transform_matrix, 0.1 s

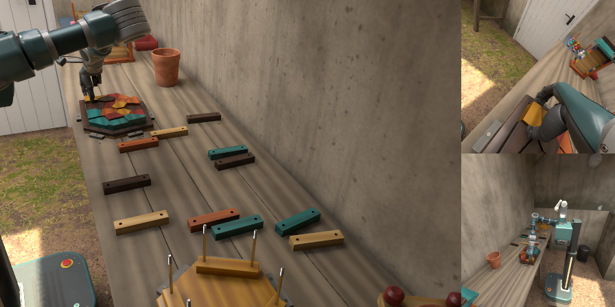R 331 235 51, 0 0 -100, -4 100 0, 49, tips 15 12 124, 24 76 126, 7 76 125, -10 42 56, -22 42 51. Base. Camera 144 -1131 625, 43 73 -52, 88 -48 5
matrix: -0.999 -0.042 -0.002 0.331 -0.042 0.999 0.002 0.235 0.002 0.002 -1.000 0.051; gripper: 0.049; thumb: 0.015 0.012 0.124; index: 0.024 0.076 0.126; middle: 0.007 0.076 0.125; ring: -0.010 0.042 0.056; little: -0.022 0.042 0.051
base: 0.000 0.000 0.000

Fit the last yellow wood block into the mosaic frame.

matrix: -0.999 -0.043 -0.002 0.330 -0.043 0.999 0.002 0.235 0.002 0.002 -1.000 0.050; gripper: 0.035; thumb: 0.015 0.020 0.123; index: 0.023 0.072 0.125; middle: 0.007 0.072 0.124; little: -0.021 0.041 0.052
